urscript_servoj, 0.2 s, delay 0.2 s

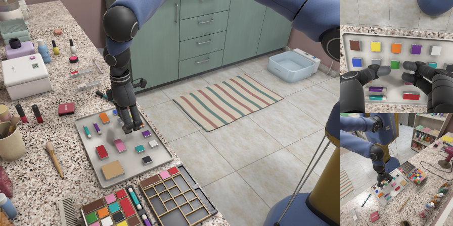R joints -23 111 11 107 -71 15 40, 593 -670 38, 0 1 -100, 25 97 1, 26, tips 0 -24 158, 15 24 161, -15 24 160. Torso joints 537. Base. Camera 966 -56 667, -53 -56 -64, -73 69 0
servoj([-0.4047, 1.9444, 0.1900, 1.8665, -1.2396, 0.2576, 0.6992])
rq_move(212)
set_thumb([0.000, -0.024, 0.158])
set_index([0.015, 0.024, 0.161])
set_middle([-0.015, 0.024, 0.160])
set_torso([0.537])
set_base([0.000, 0.000, 0.0000])

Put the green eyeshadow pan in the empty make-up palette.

servoj([-0.4012, 1.9413, 0.1797, 1.8688, -1.2314, 0.2447, 0.6988])
set_thumb([0.000, -0.025, 0.159])
set_index([0.015, 0.023, 0.160])
set_middle([-0.015, 0.023, 0.160])
set_base([0.000, 0.000, -0.0002])
